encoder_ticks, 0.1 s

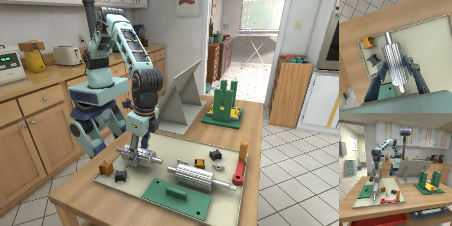R joints 30 55 -8 66 -1 70 -34, 490 -355 57, -22 1 -98, 2 100 0, 54. Torso joints 383. Base. Camera 824 -807 487, -38 81 -44, 91 41 -3
2390,2669,1958,2802,2041,2844,1660,54,383,0,0,2048

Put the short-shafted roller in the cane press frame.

2370,2648,1958,2763,2047,2900,1692,46,384,0,0,2048
